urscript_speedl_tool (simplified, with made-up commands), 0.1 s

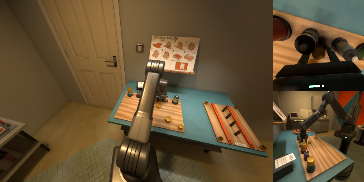R 243 756 730, 0 100 0, 99 0 11, 60. Base. Camera 1540, 0 65 76, 100 0 0

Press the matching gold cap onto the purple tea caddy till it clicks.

speedl(in_tool([-0.001, 0.003, 0.001, 0.00, 0.00, 0.00]), a=5)
rq_move(116)
set_base([0.000, 0.000, 0.00])
